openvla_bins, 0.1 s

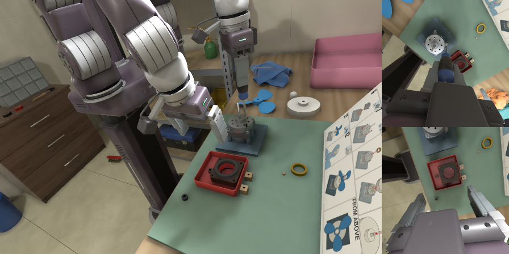R 25 12 468, 37 60 71, 82 15 -55, 94. L 128 -128 536, 23 78 58, 15 56 -82, 29. Base. Camera 497, -24 -79 -57

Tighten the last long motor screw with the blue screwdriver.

128 128 128 128 128 128 255 129 128 127 118 93 104 1 128 128 128
